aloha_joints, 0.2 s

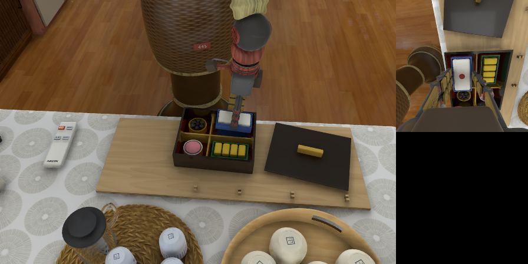R joints -5 27 37 91 -7 30 -60, 550 26 102, -7 -7 -100, 94 -34 -4, 54. Torso joints 264. Camera 1173 -174 792, -64 9 -76, 19 98 -4
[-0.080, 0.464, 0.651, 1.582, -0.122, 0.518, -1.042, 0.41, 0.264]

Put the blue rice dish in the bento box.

[-0.079, 0.467, 0.653, 1.580, -0.120, 0.511, -1.044, 0.38, 0.264]
